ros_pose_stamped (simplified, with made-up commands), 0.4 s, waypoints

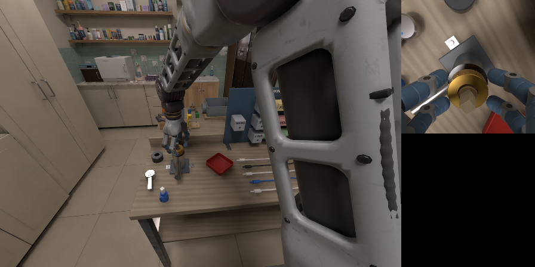R 775 237 118, 0 0 -100, 84 -54 0, 45, tips 19 -30 146, 18 30 147, -18 30 147, -18 -31 147. Camera 322 181 493, 82 -8 -56, -10 -100 0
pose: {position: {x: 0.7748, y: 0.2370, z: 0.1176}, orientation: {x: -0.878, y: -0.478, z: -0.002, w: 0.000}}
gripper: {position: 0.0449}
thumb: {thumb_x: 0.0189, thumb_y: -0.0304, thumb_z: 0.1461}
index: {index_x: 0.0184, index_y: 0.0305, index_z: 0.1467}
middle: {middle_x: -0.0184, middle_y: 0.0304, middle_z: 0.1468}
ring: {ring_x: -0.0184, ring_y: -0.0310, ring_z: 0.1466}

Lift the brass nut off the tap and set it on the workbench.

pose: {position: {x: 0.7749, y: 0.2371, z: 0.1176}, orientation: {x: -0.999, y: -0.044, z: -0.002, w: -0.001}}
gripper: {position: 0.0446}
thumb: {thumb_x: 0.0189, thumb_y: -0.0311, thumb_z: 0.1461}
index: {index_x: 0.0184, index_y: 0.0301, index_z: 0.1467}
middle: {middle_x: -0.0184, middle_y: 0.0302, middle_z: 0.1469}
ring: {ring_x: -0.0184, ring_y: -0.0314, ring_z: 0.1462}
